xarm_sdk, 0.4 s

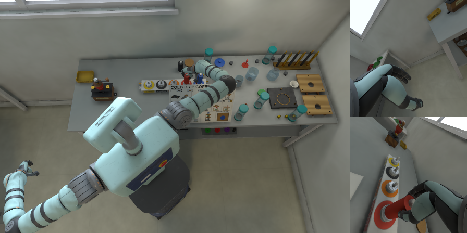R 308 -581 133, 3 -2 -100, 96 28 2, 30, tips 12 19 104, 16 61 105, 2 62 105. L 433 493 141, 0 0 -100, -99 13 0, 51, tips 13 -8 105, 18 -71 106, 4 -71 105. Base. Camera -284 33 1419, 30 -26 -92, -66 -75 -1
right.set_servo_cartesian([307.7, -580.8, 132.8, 178.9, 1.7, 106.5])
right.set_gripper_position(321)
right.move_thumb(11.9, 18.6, 104.2)
right.move_index(16.4, 61.5, 104.8)
right.move_middle(2.3, 61.8, 104.6)
left.set_servo_cartesian([433.1, 493.4, 140.8, 180.0, 0.0, -97.6])
left.set_gripper_position(537)
left.move_thumb(12.9, -7.5, 104.7)
left.move_index(17.8, -71.1, 105.6)
left.move_middle(3.8, -70.9, 105.4)
base.move(0.0, 0.0, 0.0)

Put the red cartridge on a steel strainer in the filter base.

right.set_servo_cartesian([306.9, -582.4, 135.0, 179.2, 1.4, 106.5])
right.set_gripper_position(164)
right.move_thumb(15.0, 45.8, 95.2)
right.move_index(17.1, 42.7, 100.0)
right.move_middle(3.2, 52.1, 101.9)
left.set_servo_cartesian([434.8, 491.3, 141.2, 179.8, 0.1, -97.6])
left.move_thumb(13.0, -7.6, 104.7)
left.move_index(17.8, -71.6, 105.6)
left.move_middle(3.9, -71.0, 105.4)
base.move(-0.1, 0.0, 0.0)
